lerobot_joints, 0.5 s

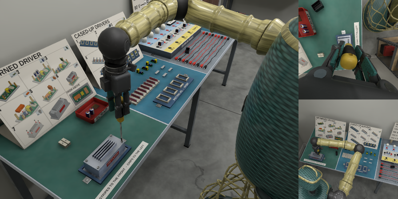R joints 95 13 93 110 -84 -92 32, 561 177 217, -1 0 -100, -91 42 1, 31. Torso joints 634. Base. Camera 197 647 726, 37 -69 -62, -87 -49 3
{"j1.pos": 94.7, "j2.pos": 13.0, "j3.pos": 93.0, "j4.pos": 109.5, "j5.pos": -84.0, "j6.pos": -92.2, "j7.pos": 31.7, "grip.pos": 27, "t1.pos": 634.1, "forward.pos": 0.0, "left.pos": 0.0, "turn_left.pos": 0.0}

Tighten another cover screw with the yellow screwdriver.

{"j1.pos": 93.1, "j2.pos": 12.8, "j3.pos": 94.5, "j4.pos": 109.4, "j5.pos": -85.1, "j6.pos": -93.7, "j7.pos": -27.0, "grip.pos": 23, "t1.pos": 635.6, "forward.pos": 0.0, "left.pos": 0.0, "turn_left.pos": 0.0}
